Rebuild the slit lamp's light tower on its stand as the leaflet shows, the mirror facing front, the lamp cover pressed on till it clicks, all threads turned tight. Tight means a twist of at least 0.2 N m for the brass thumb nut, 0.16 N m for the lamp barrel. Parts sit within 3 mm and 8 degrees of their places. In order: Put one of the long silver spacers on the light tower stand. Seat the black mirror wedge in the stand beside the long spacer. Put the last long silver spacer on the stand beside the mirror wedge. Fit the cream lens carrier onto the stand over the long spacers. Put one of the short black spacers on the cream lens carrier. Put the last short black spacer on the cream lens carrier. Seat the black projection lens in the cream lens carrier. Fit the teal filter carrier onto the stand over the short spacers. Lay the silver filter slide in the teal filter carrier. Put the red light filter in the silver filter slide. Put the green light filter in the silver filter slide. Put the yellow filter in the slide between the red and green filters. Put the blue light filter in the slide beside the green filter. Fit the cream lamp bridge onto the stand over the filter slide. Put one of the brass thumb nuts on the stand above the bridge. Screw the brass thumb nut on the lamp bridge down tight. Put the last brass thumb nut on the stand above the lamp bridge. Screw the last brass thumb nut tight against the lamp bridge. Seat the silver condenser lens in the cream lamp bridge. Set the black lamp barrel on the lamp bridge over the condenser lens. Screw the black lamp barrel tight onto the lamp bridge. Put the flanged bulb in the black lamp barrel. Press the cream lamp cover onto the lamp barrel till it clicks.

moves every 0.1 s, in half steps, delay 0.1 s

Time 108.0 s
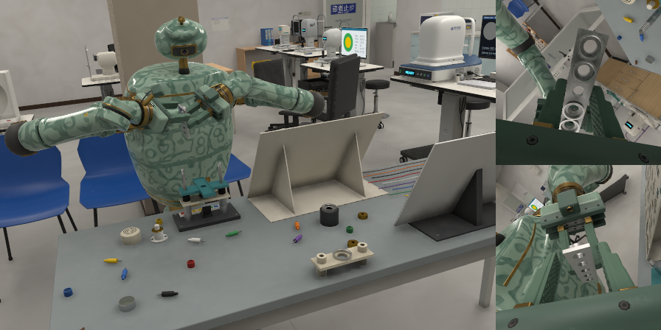C520 R450565547559520578561552441046e350570522 L450574553426535443567549444029e550581617

R494500492 L505500503502498499500
R486498480498500500500 L516502510509498496500
R483508463493502502500 L522522510523494489500
R486528449488502507500 L520550503542488480500
R496556435478504513500e508492492 L515580489559482470500
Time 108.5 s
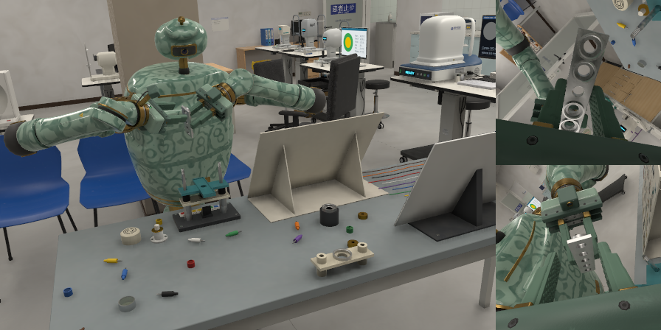C520 R448566543559521578561552439046e349570522 L453576554428542444569551449029e552577619

R508582428468504519500 L511598482569474462500
R515598423464506522488 L513606483571468456500
R518606422461506523500 L515606483568462451500
R518608422461506525500 L516602485564460450500
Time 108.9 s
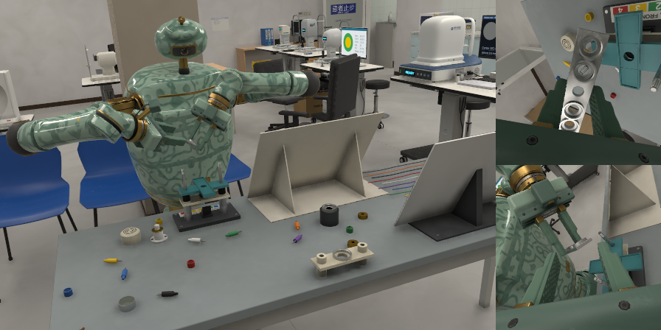C520 R449581528558542570553546429041e353569520 L456595551452579463587547487029e543560610

R518606420459508525500 L516596485556458448500
R518604420459508525500 L514576487545464454500
R516604420459508523500 L508552492530474464500
R517604418459508523500 L505528497516486479500
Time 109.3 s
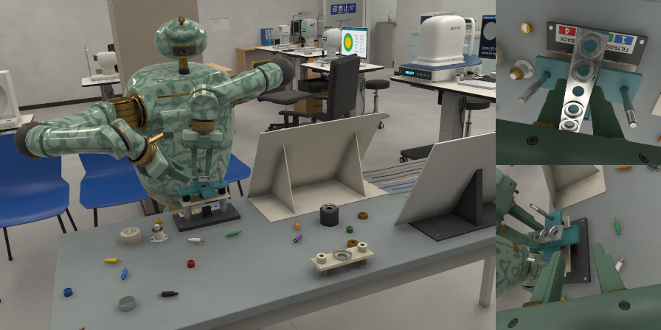C520 R452603511551568552543533416034e361570515 L459615548491599492596511526029e521549597

R517602418459508523500e544500482 L502510500
R516598420459508523500
R516594421460508521500 L500500502500500500500
R513580433465508516500
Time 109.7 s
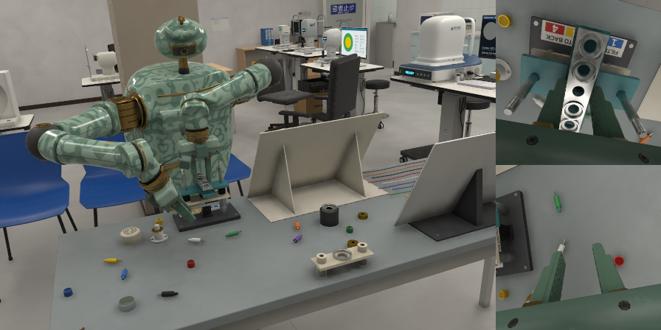C520 R455624494540587529535515407034e370571512 L460619547500600499594500533029e514548594

R510556451475506510500
R505530472484504506500
R502512490
hold
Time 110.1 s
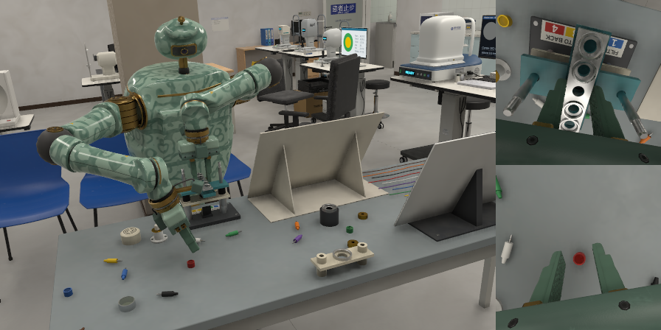C520 R457637484533594512531501405034e376573510 L460619547501600499594500533029e513548594

hold
hold
hold
L500504500
L502510499
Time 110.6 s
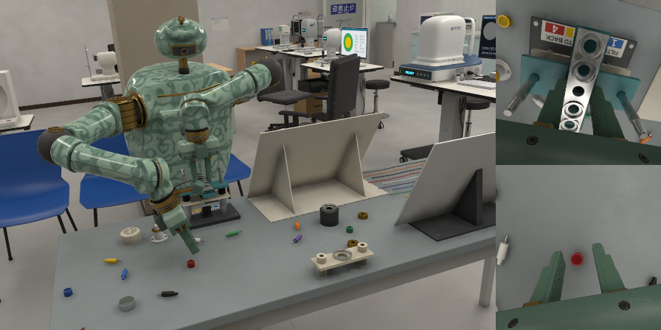C520 R457637483533594510530500405034e376573510 L460619547500600499594500533029e513548594

L502514499
L500514500
L500508502
hold
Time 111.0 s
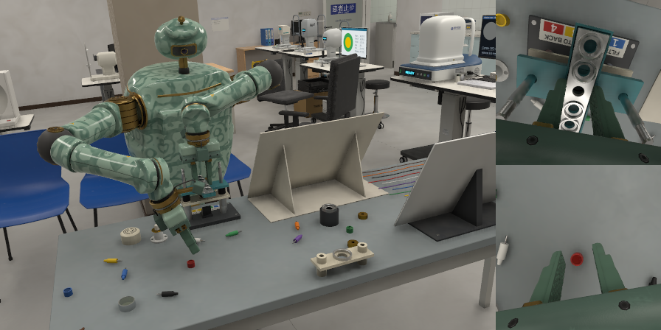C520 R457637484533594510530500405034e376573510 L460621547501600499594500533029e513550593

hold
R493518502 L500508502501500502512
R488536505
R488546507 L500508502500500500500
